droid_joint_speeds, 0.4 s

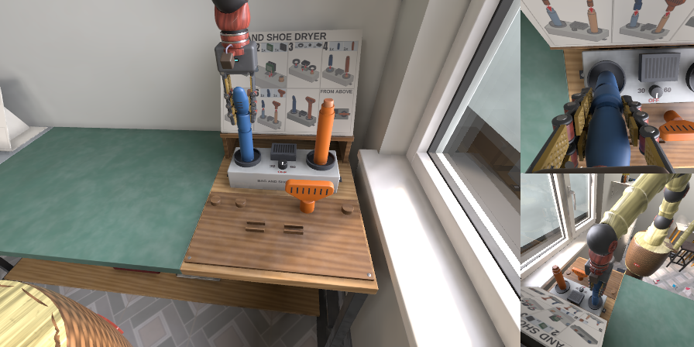R joints 4 29 24 70 0 56 -21, 718 -44 194, 0 -1 -100, 31 -95 1, 38. Torso joints 271. Base. Camera 182 -359 517, 67 34 -66, 42 -91 -5

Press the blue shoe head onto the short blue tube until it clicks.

[0.00, 0.03, 0.01, -0.01, -0.01, -0.02, 0.01, 0.79, 0.000, 0.000, 0.000, 0.000]
